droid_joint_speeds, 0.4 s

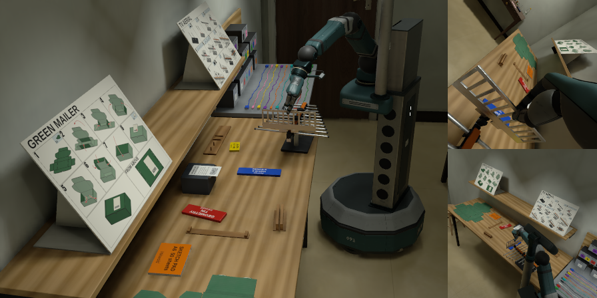R joints -85 38 66 31 -22, 119 727 242, 24 15 -96, -22 97 10, 0, tips 15 40 124, 16 54 126, 7 45 63. Torso joints 518. Base. Camera -788 2360 1025, 54 -71 -45, -81 -58 -7

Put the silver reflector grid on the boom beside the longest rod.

[0.00, 0.00, 0.04, -0.04, 0.00, 1.00, 0.000, 0.000, 0.000, 0.000, 0.000, 0.000, 0.000, 0.000, 0.000, 0.000, 0.000, 0.000, 0.000]
